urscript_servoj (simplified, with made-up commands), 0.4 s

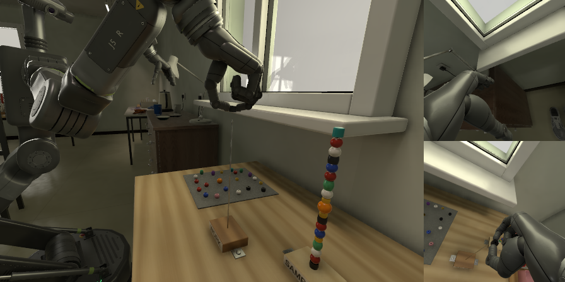R joints 2 73 66 68 54 -99 -10, 267 -773 279, 8 11 -99, 81 -58 0, 3, tips 18 33 106, 18 58 108, 7 44 67, -10 42 60, -22 40 55. L joints 116 3 -80 82 73 -96 77, 496 -86 363, 0 0 -100, -100 0 0, 96, tips 15 12 123, 21 -106 124, 4 -106 125, -13 -107 122, -28 -104 102. Torso joints 243. Camera -2 -1010 315, 65 72 -25, 74 -67 2
right: servoj([0.0338, 1.2682, 1.1599, 1.1858, 0.9458, -1.7219, -0.1702])
right: rq_move(247)
right: set_thumb([0.018, 0.033, 0.106])
right: set_index([0.018, 0.058, 0.108])
right: set_middle([0.007, 0.044, 0.067])
right: set_ring([-0.010, 0.042, 0.060])
right: set_little([-0.022, 0.040, 0.055])
left: servoj([2.0306, 0.0560, -1.3983, 1.4369, 1.2807, -1.6839, 1.3419])
left: rq_move(0)
left: set_thumb([0.015, 0.012, 0.123])
left: set_index([0.021, -0.106, 0.124])
left: set_middle([0.004, -0.106, 0.125])
left: set_ring([-0.013, -0.107, 0.122])
left: set_little([-0.028, -0.104, 0.102])
set_torso([0.243])

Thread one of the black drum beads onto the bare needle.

right: servoj([0.0323, 1.2416, 1.1491, 1.2190, 0.9440, -1.7153, -0.1531])
right: rq_move(254)
right: set_thumb([0.017, 0.034, 0.106])
right: set_index([0.019, 0.055, 0.107])
right: set_middle([0.007, 0.044, 0.068])
